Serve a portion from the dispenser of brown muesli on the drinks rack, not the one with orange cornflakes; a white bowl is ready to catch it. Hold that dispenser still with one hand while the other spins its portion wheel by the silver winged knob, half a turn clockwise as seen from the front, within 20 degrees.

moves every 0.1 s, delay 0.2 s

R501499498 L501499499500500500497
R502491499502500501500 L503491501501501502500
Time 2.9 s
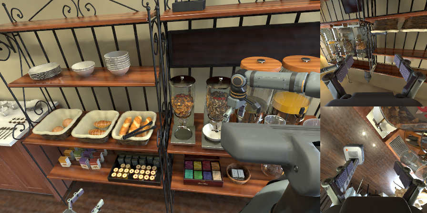C533 R576642425500600500580500560106e631575365 L409682360543507590410498543106e449666260

R504478500506501502500 L506478505501501505492
R506460500511501503500 L511460509502502509500
R509444499515502504500 L516444514503503513495
R513434498518502505500 L520432516504504516500
R516428497520502505500 L522427517505504517494
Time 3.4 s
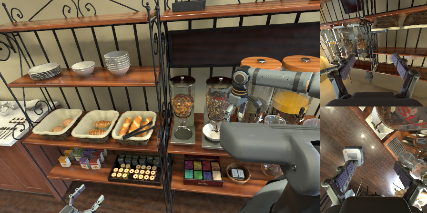C533 R576635425499600506581497559106e634576364 L410676362544508590411493544097e449666259

R519427497521502506500 L522425517505504517500
R521426497522503506500 L523424518505504517494
R522427497523503508500 L524424517505504517500
R524428497523503509500 L525424516505503518494
R523431498523502511500 L526424515505503518500
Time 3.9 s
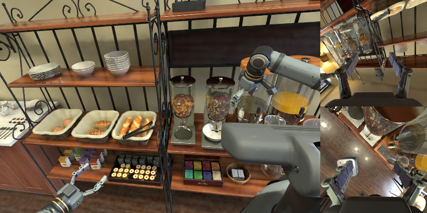C533 R582609424497594533582484555106e642581357 L419649367547509588417471547083e447664259

R521434500523502512500 L527424514505503518494
R517438503522501513500 L528424513505503517500
R512442506521500515500 L528424511506502517494
R507445510521499516500 L529425510506502517500
R501448513520498517500 L530425509506501518495
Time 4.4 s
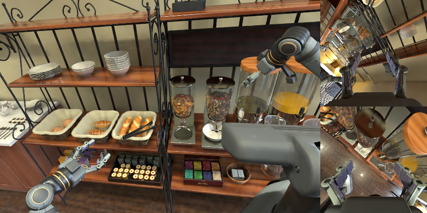C533 R589584423489579560585476546106e648589354 L430621372548511587427450547071e444660267

R496451517519497518500 L531425508506501517500
R492454520518496519500 L532425507507500517494
R487455522518496520500 L533425505507500517500
R484456524517495521500e476527530 L534426503507500517494
R480457525517496521500e476523527 L535426502507500517500
